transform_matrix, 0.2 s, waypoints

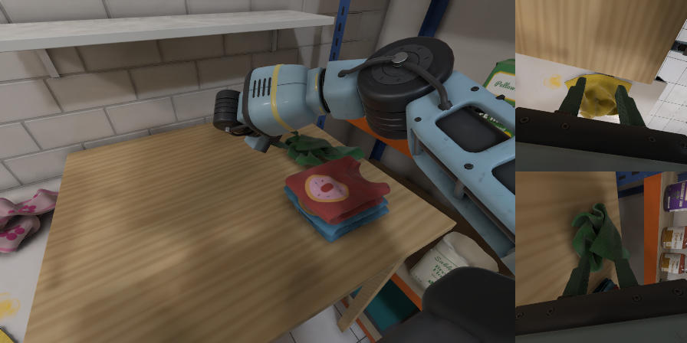R 659 -348 919, 8 -81 -58, 7 -58 81, 35. L 436 209 979, 1 0 -100, -100 -3 -1, 45. Base. Head -26 40. Camera 213 -37 1251, 69 -33 -64, -43 -90 0
right matrix: 0.994 0.068 0.085 0.659 0.108 -0.577 -0.810 -0.348 -0.006 0.814 -0.581 0.919; gripper: 0.035
left matrix: 0.035 -0.999 0.006 0.436 -0.999 -0.034 0.002 0.209 -0.002 -0.006 -1.000 0.979; gripper: 0.045
base: 0.000 0.000 0.000
head: -0.449 0.698

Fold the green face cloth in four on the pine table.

right matrix: 0.995 0.056 0.081 0.660 0.099 -0.571 -0.815 -0.356 0.000 0.819 -0.574 0.904
left matrix: 0.035 -0.999 0.006 0.436 -0.999 -0.035 0.002 0.209 -0.002 -0.006 -1.000 0.979
